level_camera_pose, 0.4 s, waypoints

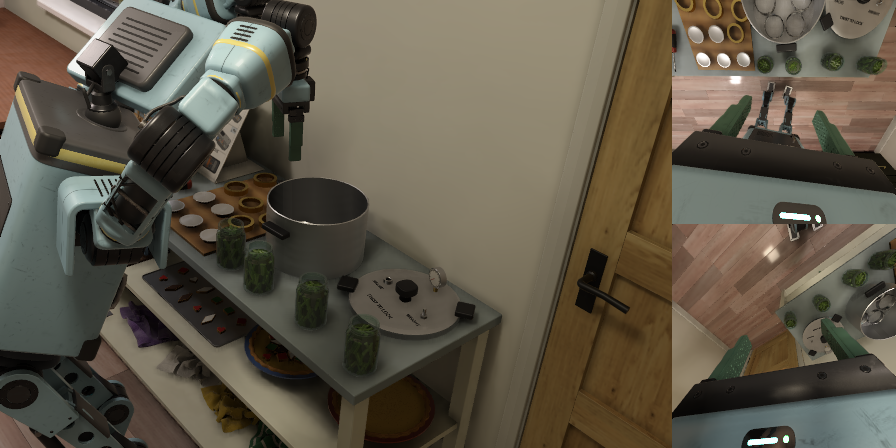R -48 537 1228, 2 100 0, -32 1 95, 98. L -143 567 1590, 1 100 1, 47 0 -88, 86. Base. Camera 1082, 4 49 87, 100 -7 0
R488634557502600500468501595098 L464642647501600501547500412086 B500500500

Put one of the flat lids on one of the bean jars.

R492650553509600502525496597098 L457663657501600501558500419086
